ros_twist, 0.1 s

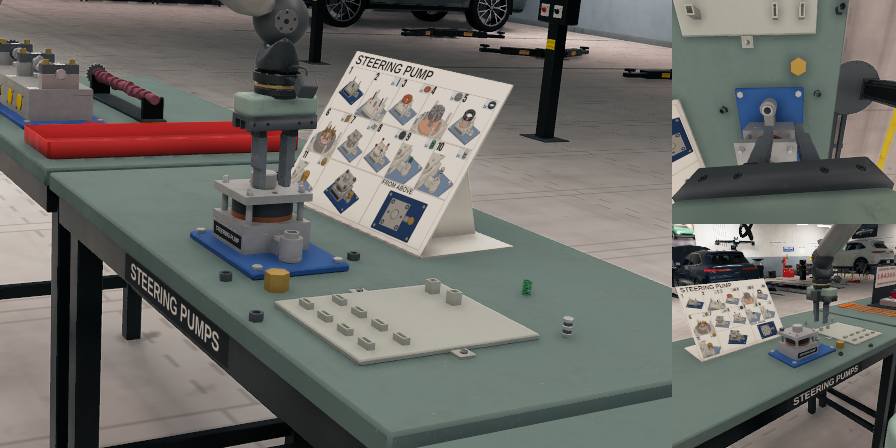R 526 -50 125, 1 0 -100, -100 -6 -1, 31. Base. Camera -182 -1392 460, 50 83 -25, 86 -50 7

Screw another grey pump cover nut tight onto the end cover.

twist: {linear: {x: -0.120, y: -0.201, z: -0.048}, angular: {x: 0.03, y: -0.03, z: 1.21}}
gripper: {position: 0.031}
cmd_vel: {linear: {x: 0.000, y: 0.000}, angular: {z: 0.00}}
